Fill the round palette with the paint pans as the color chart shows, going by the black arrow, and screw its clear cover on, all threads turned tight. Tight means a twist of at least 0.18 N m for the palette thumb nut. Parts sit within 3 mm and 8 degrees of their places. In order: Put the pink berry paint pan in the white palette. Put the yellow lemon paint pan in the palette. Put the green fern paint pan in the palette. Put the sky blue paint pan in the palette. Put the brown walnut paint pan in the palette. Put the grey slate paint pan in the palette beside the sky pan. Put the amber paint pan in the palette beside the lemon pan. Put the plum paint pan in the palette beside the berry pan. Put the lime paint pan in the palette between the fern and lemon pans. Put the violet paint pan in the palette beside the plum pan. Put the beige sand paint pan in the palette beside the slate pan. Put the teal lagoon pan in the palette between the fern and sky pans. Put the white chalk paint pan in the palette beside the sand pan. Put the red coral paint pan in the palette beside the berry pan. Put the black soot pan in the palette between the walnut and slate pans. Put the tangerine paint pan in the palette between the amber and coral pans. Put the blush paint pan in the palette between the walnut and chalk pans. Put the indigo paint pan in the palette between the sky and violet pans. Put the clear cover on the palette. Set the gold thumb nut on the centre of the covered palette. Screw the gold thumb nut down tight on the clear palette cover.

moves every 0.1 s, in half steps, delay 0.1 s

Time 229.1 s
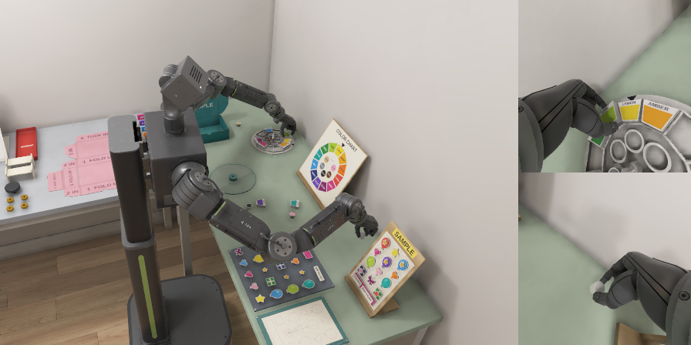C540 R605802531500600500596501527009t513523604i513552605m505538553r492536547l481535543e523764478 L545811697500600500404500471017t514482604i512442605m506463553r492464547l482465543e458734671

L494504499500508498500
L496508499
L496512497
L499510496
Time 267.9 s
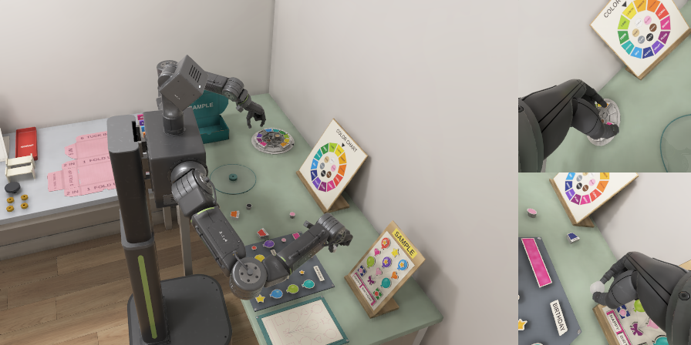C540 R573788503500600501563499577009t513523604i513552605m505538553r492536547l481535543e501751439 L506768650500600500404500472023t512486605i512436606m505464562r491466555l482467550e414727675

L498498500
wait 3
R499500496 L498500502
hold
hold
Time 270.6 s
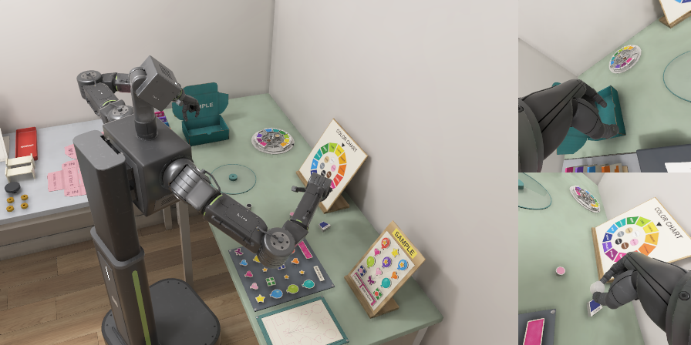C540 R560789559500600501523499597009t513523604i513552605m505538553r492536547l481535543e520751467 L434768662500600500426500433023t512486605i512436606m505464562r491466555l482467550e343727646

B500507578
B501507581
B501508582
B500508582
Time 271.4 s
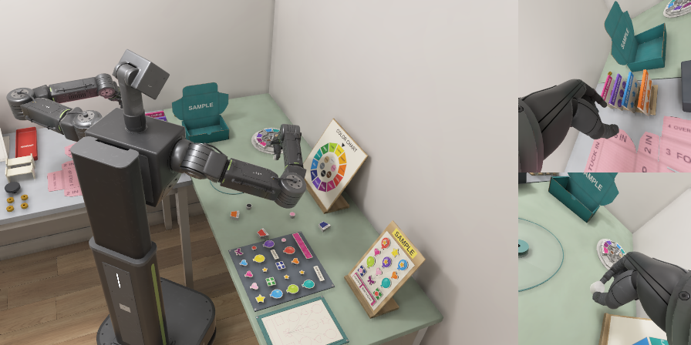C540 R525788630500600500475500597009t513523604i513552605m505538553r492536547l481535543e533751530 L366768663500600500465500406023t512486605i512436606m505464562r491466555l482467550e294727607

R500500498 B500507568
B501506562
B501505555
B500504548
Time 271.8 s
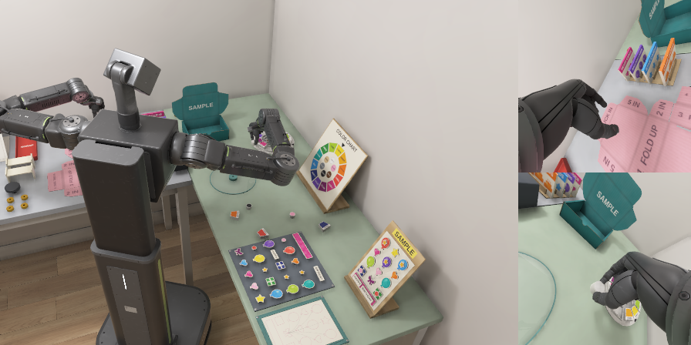C540 R502788653500600500457500590009t513523604i513552605m505538553r492536547l481535543e529751557 L339768654500600500484500401023t512486605i512436606m505464562r491466555l482467550e279727583

B500503540
B500503531
B500502522
B500501512
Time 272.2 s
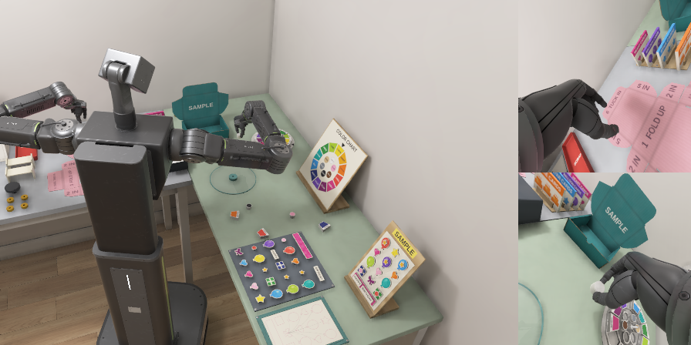C540 R487788663500600500447500585009t513523604i513552605m505538553r492536547l481535543e525751573 L326768646500600500495500400023t512486605i512436606m505464562r491466555l482467550e273727568

hold
hold
R528506512500510500500 B500500500
R556512526500522500500
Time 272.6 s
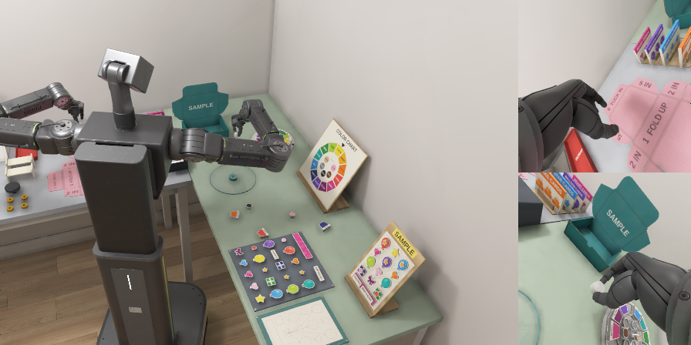C540 R486789665499600500446500584009t513523604i513552605m505538553r492536547l481535543e524751576 L324768645500600500496500400023t512486605i512436606m505464562r491466555l482467550e272727566

R589518543500540500500
R613522556500552500500
R628524561500560498500
R636526563500566498500
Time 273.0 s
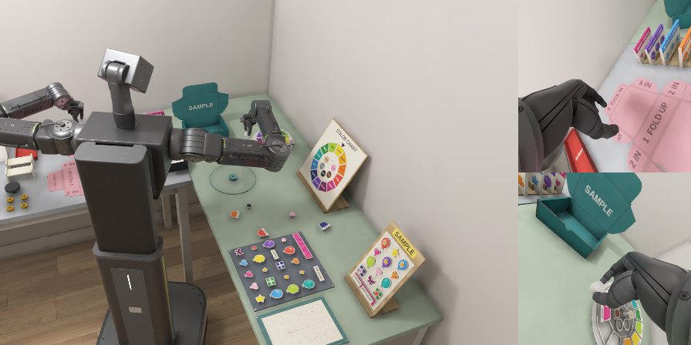C540 R500792672499600500465500594009t513523604i513552605m505538553r492536547l481535543e523752578 L324768645500600500496500400023t512486605i512436606m505464562r491466555l482467550e272727566

R638530563500568498500
R636538563500568498500
R628550563500562498500
R610564559501554496500
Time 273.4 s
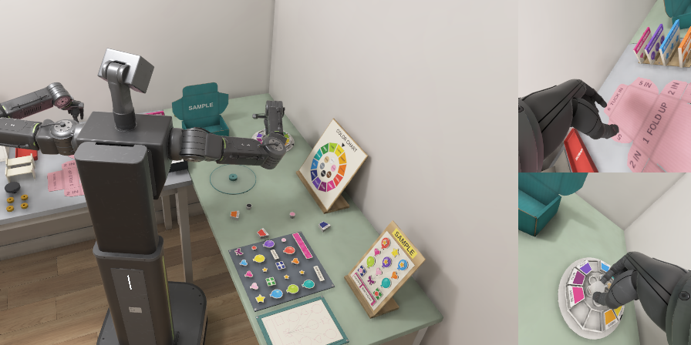C540 R522797683499600499501501600009t513523604i513552605m505538553r492536547l481535543e519755584 L324768645500600500497500400023t512486605i512436606m505464562r491466555l482467550e272727565

R579570545501538496500
R548568526501524496500
R522548511
hold
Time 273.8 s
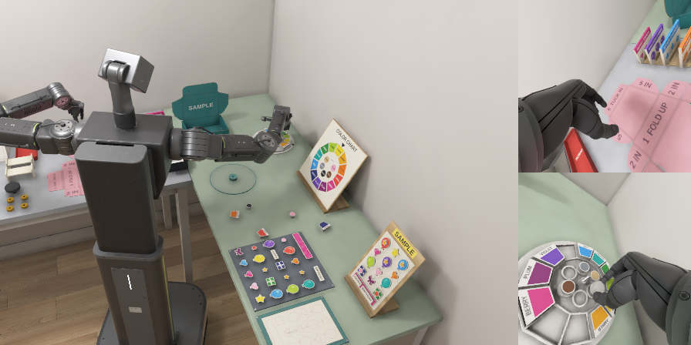C540 R535808690499600499522501598009t513523604i513552605m505538553r492536547l481535543e511757595 L324768645500600500496500400023t512486605i512436606m505464562r491466555l482467550e272727565

R502510498500502498500
hold
hold
hold
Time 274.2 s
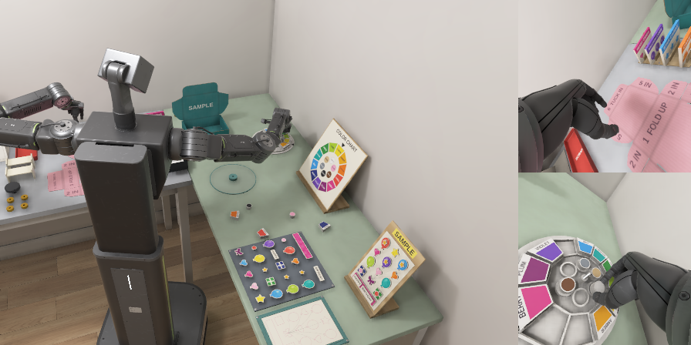C540 R535811690500600499523501597009t513523604i513552605m505538553r492536547l481535543e510758597 L324768645500600500496500400023t512486605i512436606m505464562r491466555l482467550e272727565

hold
hold
R498496500
hold
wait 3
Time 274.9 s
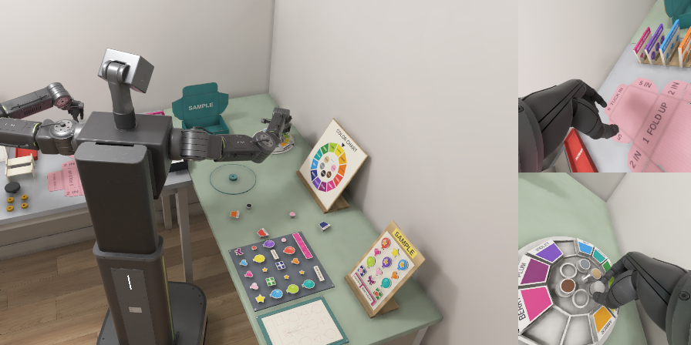C540 R535810691500600499523501597009t513523604i513552605m505538553r492536547l481535543e509758597 L324768645500600500496500400023t512486605i512436606m505464562r491466555l482467550e272727565

R500498498507500487500
R498500498513500476500
R496502497513500476500
hold
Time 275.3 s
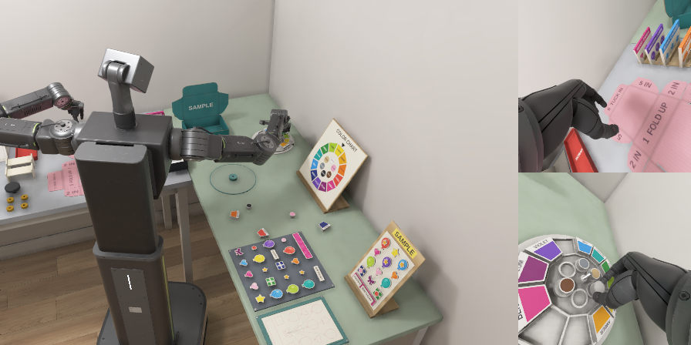C540 R536810691508600503523495597009t513523604i513552605m505538553r492536547l481535543e510759595 L324768645500600500496500400023t512486605i512436606m505464562r491466555l482467550e272727565

R498504498
R498508498t502511497
R498512498
R498510498
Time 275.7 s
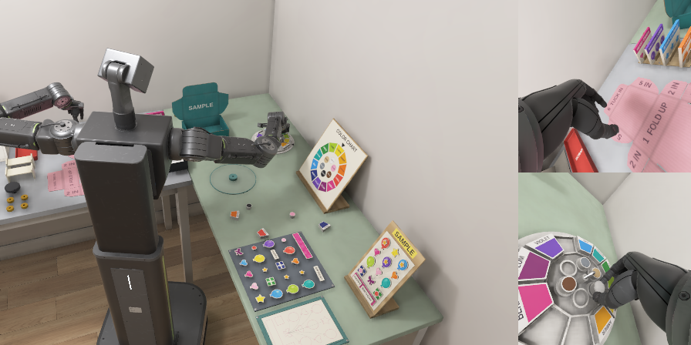C540 R535812691512599506523492597009t513523604i513552605m505538553r492536547l481535543e511760593 L324768645500600500496500400023t512486605i512436606m505464562r491466555l482467550e272727565

hold
R500506498
hold
hold
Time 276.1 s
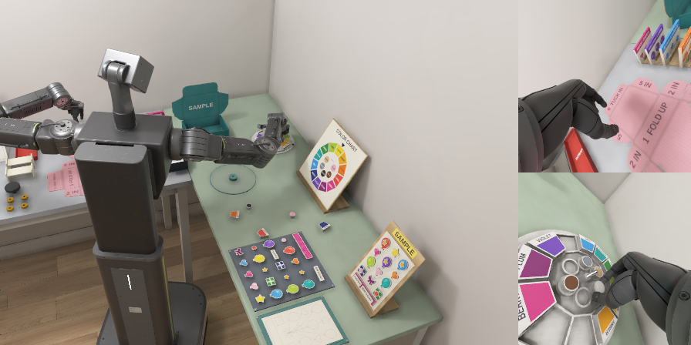C540 R535813691512599506523492597009t514523604i513552605m505538553r492536547l481535543e511761593 L324768645500600500496500400023t512486605i512436606m505464562r491466555l482467550e272727565

hold
Rt500506499i501494498
Rt500499500i500499500
Ri500501500
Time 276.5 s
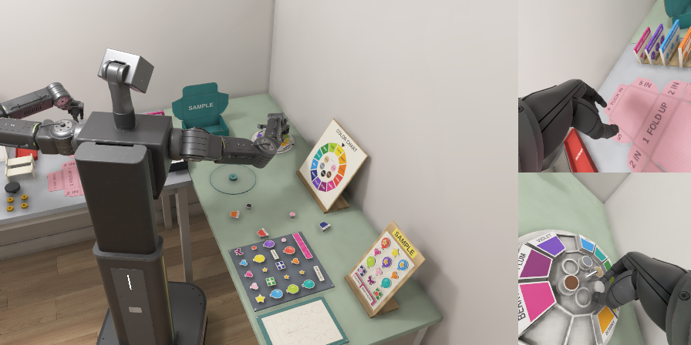C540 R535813691512599506523492597010t514522604i513552605m505538553r492536547l481535543e511761593 L324768645500600500496500400023t512486605i512436606m505464562r491466555l482467550e272727565

R500498498t500498500i500502500
Rt500498500i500502500
Rt500497500i500503500
Ri500503500
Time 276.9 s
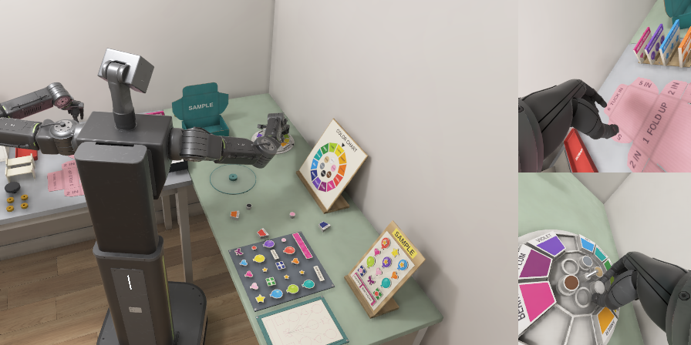C540 R535813691512599506523492597014t514520604i513555606m505538553r492536547l481535543e511761593 L324768645500600500496500400023t512486605i512436606m505464562r491466555l482467550e272727565

Rt499500500i500504500m500499504r500498502l500500501
Rm500500505r500498505l501498505
Rm500500505r500499504l500499504
Rm500500505r500500503l501498503
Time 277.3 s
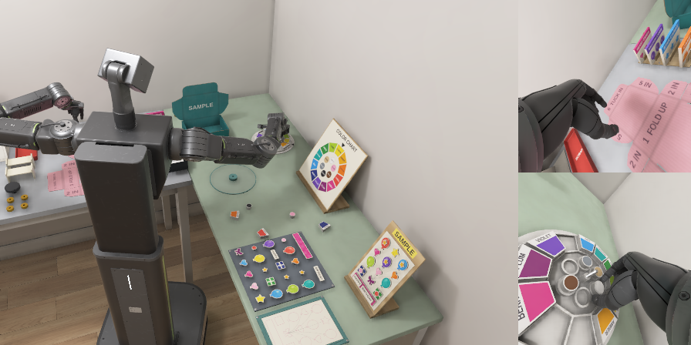C540 R535813691512599506523492597016t513519604i513559606m505537557r492534550l482534545e511761593 L324768645500600500496500400023t512486605i512436606m505464562r491466555l482467550e272727565

R500498498i499500500m500499504r500500502l501499502
R502494498m500499503l501499502
R502490498m500500502r500500502
R503484496l500500501
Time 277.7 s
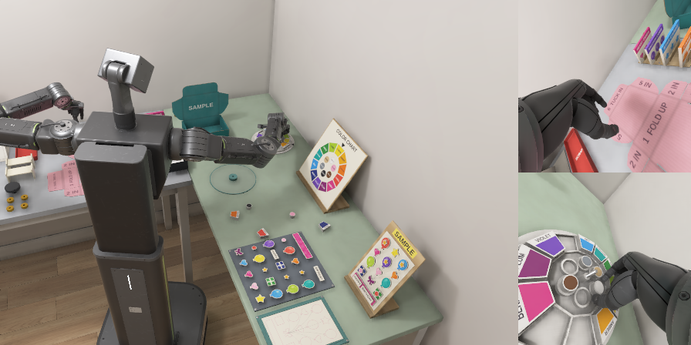C540 R536812691512599506523492597016t513519604i512559606m505536561r492534553l483532548e511761593 L324768645500600500496500400023t512486605i512436606m505464562r491466555l482467550e272727565

R501476496r500500502l500500501
R500466492500498500500l500500501
R499454485500494500500r500500502
R499442463498486502500l500500501
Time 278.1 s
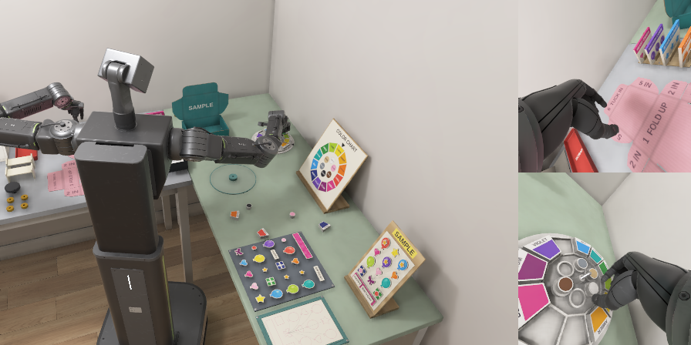C540 R536809690512599506522492597016t513519604i512559606m505537562r492534555l482532549e512760592 L324768645500600500496500400023t512486605i512436606m505464562r491466555l482467550e272727565

R502432431498472502500e558458426
R501432398497458504500
R500436373497448504500
R498446359497442504500
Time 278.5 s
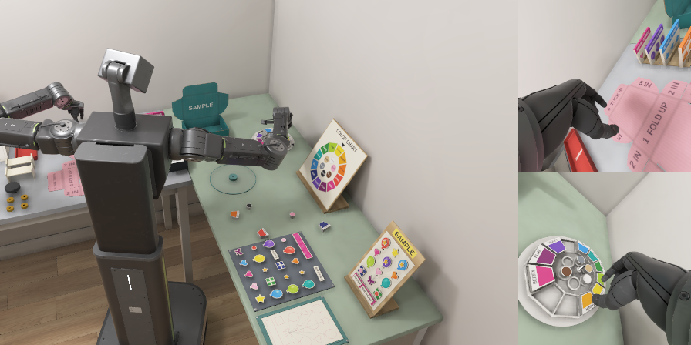C540 R536798679510599507507493599016t513519604i512559606m505537562r492534556l482532550e520754582 L324768645500600500496500400023t512486605i512436606m505464562r491466555l482467550e272727565

R496458350497440504500
R493472347497438505500
R490482349495438505500
R492490351495438503500
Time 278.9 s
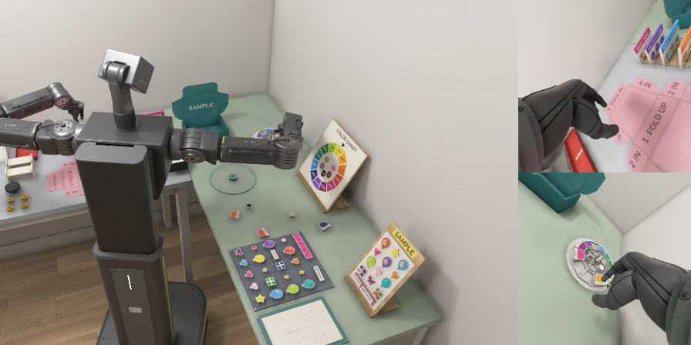C540 R536792656506599508474494596016t513519604i512559606m505537562r492534556l482532550e530736561 L324768645500600500496500400023t512486605i512436606m505464562r491466555l482467550e272727566

R494492352497438504500
R494494350497438504500e487426432
R491494347497438504500e489460426
R486496348497436504500e487478422
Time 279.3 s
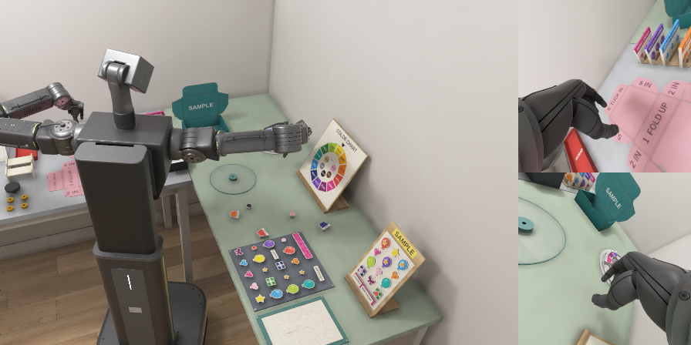C540 R534791632503600507442496582016t513519604i512559606m505537562r492534556l482532550e530714551 L324768645500600500496500400023t512486605i512436606m505464562r491466555l482467550e272727566

R480498347497434504500e485482425
R478498350495432503500e483480435
R476496350496432501500
R473494352496434501500
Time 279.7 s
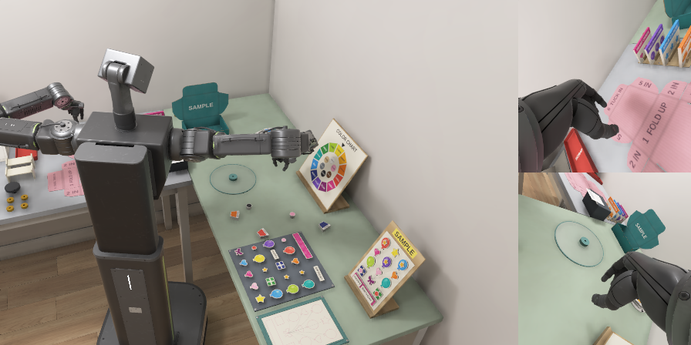C540 R531791608500600507417496556016t513519604i512559606m505537562r492534556l482532550e527710539 L324768645500600500496500400023t512486605i512436606m505464562r491466555l482467550e272727566

R471492351496434501500
R469494351494434501500
R467496350494434499500
R465502352496434499500
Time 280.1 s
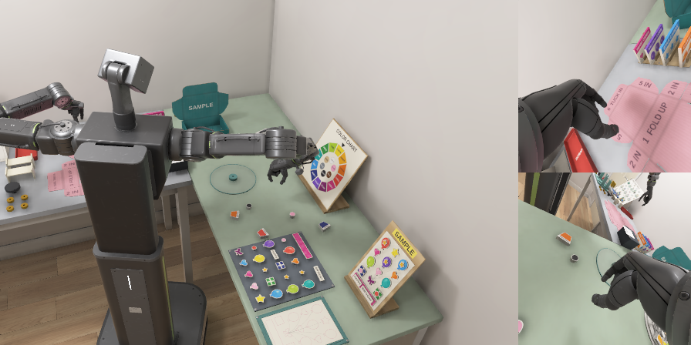C540 R527790584498600505403497522016t513519604i512559606m505537562r492534556l482532550e523704529 L324768645500600500496500400023t512486605i512436606m505464562r491466555l482467550e272727566

R465508354496432499500e468460465
R464520360496430499500
R463534364494430499500
R463550374494432499500
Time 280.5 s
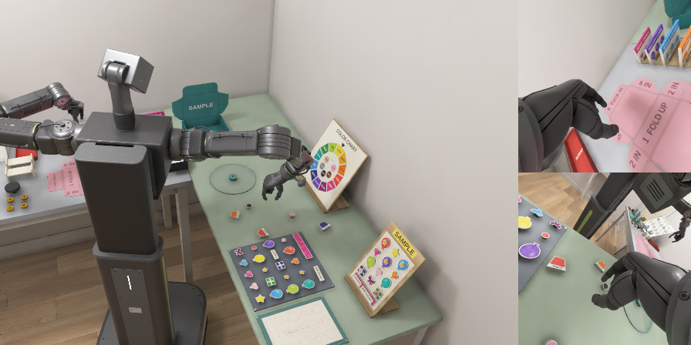C540 R521792561499600503401499485016t513519604i512559606m505537562r492534556l482532550e518698522 L324768645500600500496500400023t512486605i512436606m505464562r491466555l482467550e272727566

R464562386496436497500
R469568412498446498500
R478568440498462498500
R486556467498478500500
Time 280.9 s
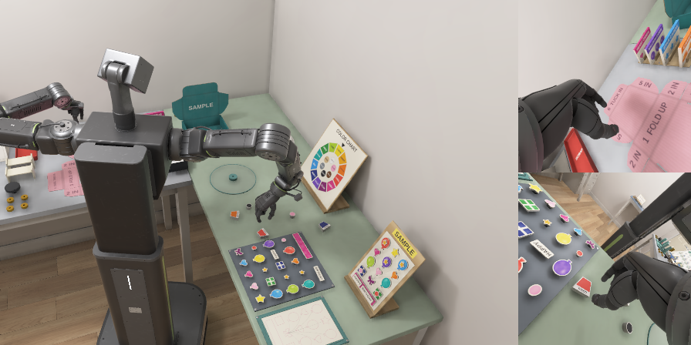C540 R516802544500600501412500453016t513519604i512559606m505537562r492534556l482532550e517697521 L324768645500600500496500400023t512486605i512436606m505464562r491466555l482467550e272727566

R493536484
R497516493
hold
hold
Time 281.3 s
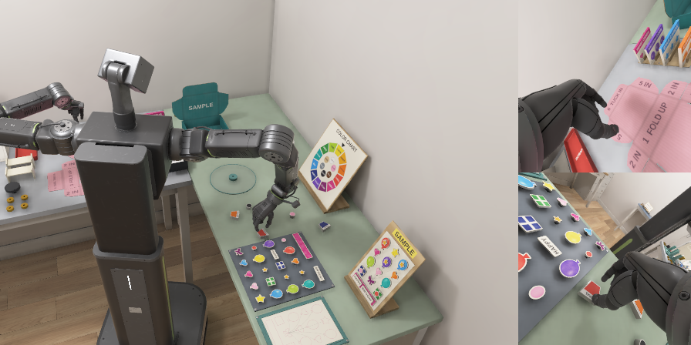C540 R515808541500600500415500448016t513519604i512559606m505537562r492534556l482532550e519700524 L324768645500600500496500400023t512486605i512436606m505464562r491466555l482467550e272727566

hold
hold
hold
R500502500
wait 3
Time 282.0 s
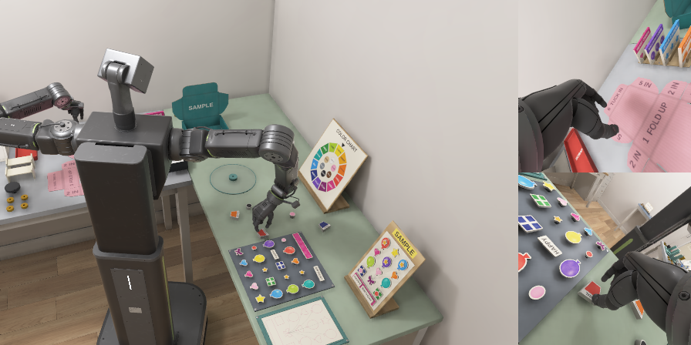C540 R515808541500600500415500448016t513519604i512559606m505537562r492534556l482532550e519700524 L324768645500600500496500400023t512486605i512436606m505464562r491466555l482467550e272727566

R500502498500500498500t500498500i500502500
R500504498t500493500i500507500
R500506498
R500506498
R500508500
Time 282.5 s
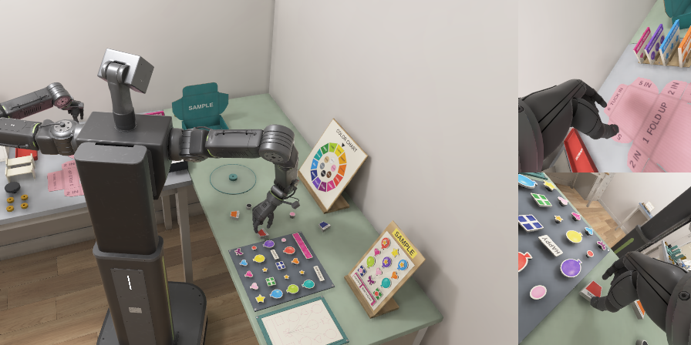C540 R515809541500600500415500447025t513514604i512565606m505537562r492534556l482532550e520701524 L324768645500600500496500400023t512486605i512436606m505464562r491466555l482467550e272727566

R500508500
R500510500
R500512500
R500518500
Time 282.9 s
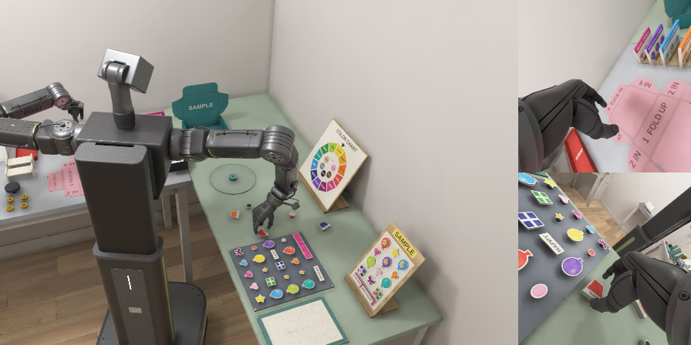C540 R515810541500600500415500448026t513513604i512566606m505537562r492534556l482532550e520701525 L324768645500600500496500400023t512486605i512436606m505464562r491466555l482467550e272727566

R500522498
R500520498
R498514500
R498508500
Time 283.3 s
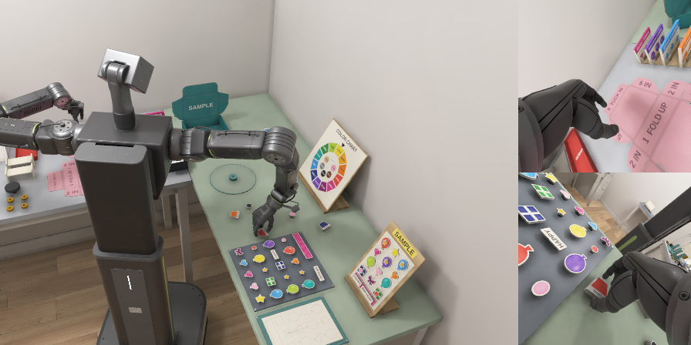C540 R515814541500600500415500448026t513513604i512566606m505537562r492534556l482532550e522704526 L324768645500600500496500400023t512486605i512436606m505464562r491466555l482467550e272727566

hold
hold
hold
Rt500503500i500496500
R500498498t500506500i500494500
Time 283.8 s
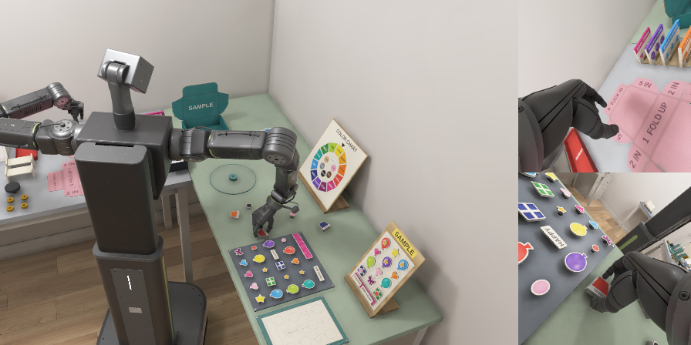C540 R515814541500600500415500448026t513513604i512566606m505537562r492534556l482532550e522705527 L324768645500600500496500400023t512486605i512436606m505464562r491466555l482467550e272727566

Ri500494500
Rt500505500i500494500
Rt500504500i500494500
Rt500501500i500497500
Rt500506499i501493498m500500499r500500499l500500499
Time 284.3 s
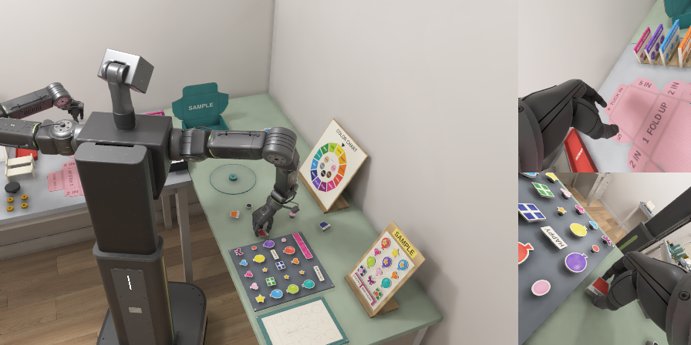C540 R515814541500600500415500448018t513518605i512560606m505537562r492534556l482532550e522704526 L324768645500600500496500400023t512486605i512436606m505464562r491466555l482467550e272727566

Rt501510498i502489497m500500497r500500497l500500498
Rt501513497i502488496l501500498
Rt501514497i502487497m500500497l501500498
Ri501488497m500500497r500500498l501501498
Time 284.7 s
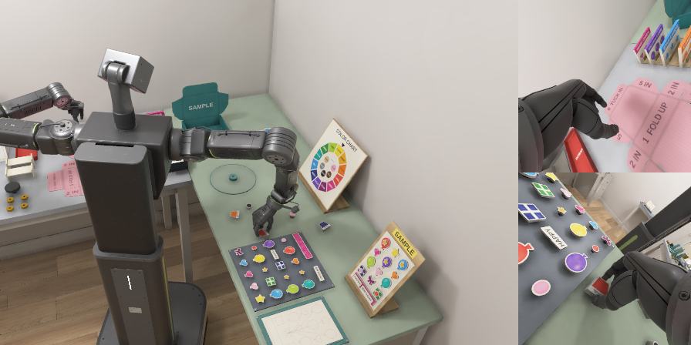C540 R515814541500600500415500448016t513518604i513558605m505537560r492534553l482532548e522704526 L324768645500600500496500400023t512486605i512436606m505464562r491466555l482467550e272727566

Rt501513497r500500498
Rm500500497r499500498l500500498
Rr499500498l500500498
R500496500
R500480500t501512497i502487497m500500498r500500498l500500498
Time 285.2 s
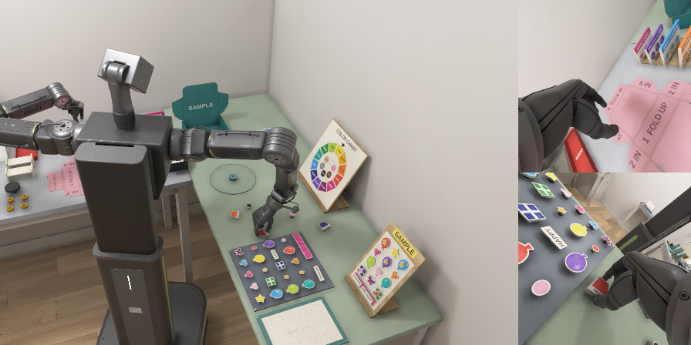C540 R515814541500600500415500448016t513519604i512558605m506537556r492534551l483533546e522704526 L324768645500600500496500400023t512486605i512436606m505464562r491466555l482467550e272727566

R499460504500502500500
R501438523500516500500
R502428547500532500500t501513497m500501498r500501499l500501499
R506428581500550500500
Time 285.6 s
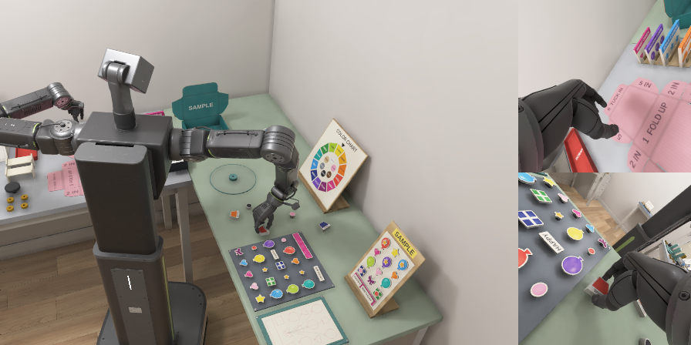C540 R515809542500600500414500449016t513519604i512558605m506537554r492534549l482533544e520701524 L324768645500600500497500400023t512486605i512436606m505464562r491466555l482467550e272727566

R506438608500562500500
R508452628502568500500
R510466639502570502500r500501499l500501499
R511476645502572502500
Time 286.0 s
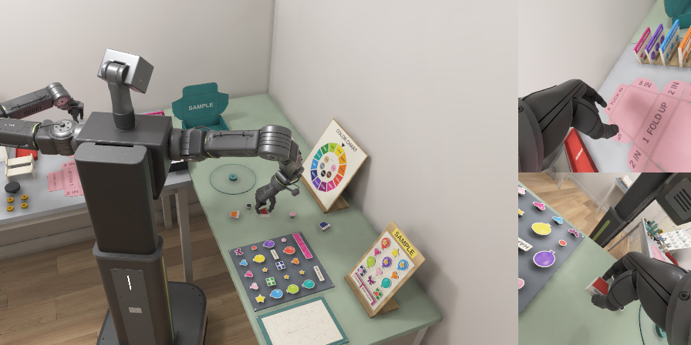C540 R516799557501600499403501478017t513519604i512558605m506538552r492535548l482534543e518699523 L324768645500600500496500400023t512486605i512436606m505464562r491466555l482467550e272727566

R513484648502572500500
R513488648502572500500e526528542
R513492646502574500500
R515494644502574500500
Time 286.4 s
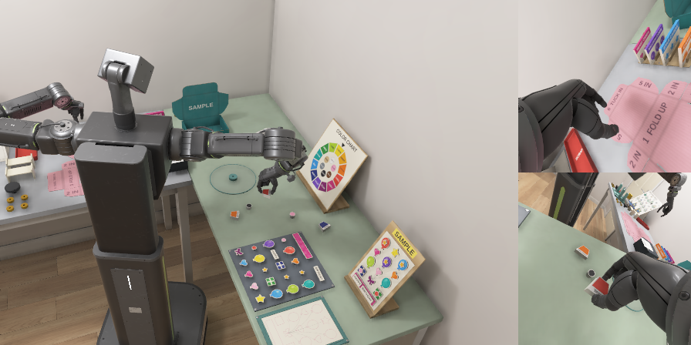C540 R518795580501600499401501517017t513519604i512558605m506538552r492535547l482535542e522704528 L324768645500600500496500400023t512486605i512436606m505464562r491466555l482467550e272727566

R515496644502576500500
R513498644502576500500
R511500645502576500500
R509502647502574498500
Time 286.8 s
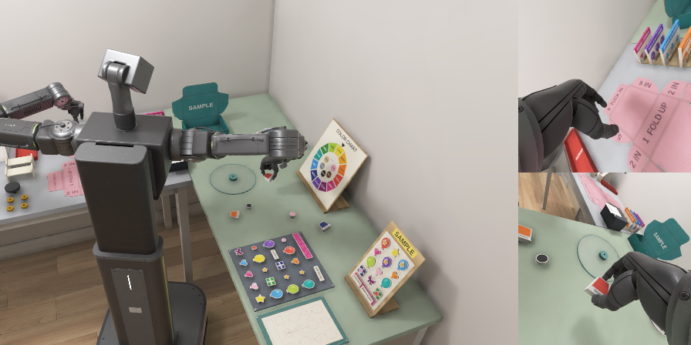C540 R520795604500600499417501555017t513519604i512558605m506538552r492535547l482535542e526709536 L324768645500600500497500400023t512486605i512436606m505464562r491466555l482467550e272727566

R506504648502572498500
R502506649504570499500
R500510651504570499500
R498512651504570499500
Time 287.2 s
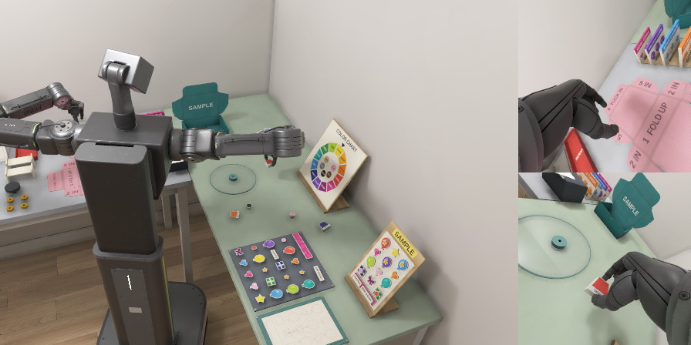C540 R522796627500600498445502583017t513519604i512558605m506538552r492535547l482535542e529715547 L324768645500600500497500400023t512486605i512436606m505464562r491466555l482467550e272727566

R500514651504570499500
R504518650504572499500
R507524646504574499500
R509532637504574499500
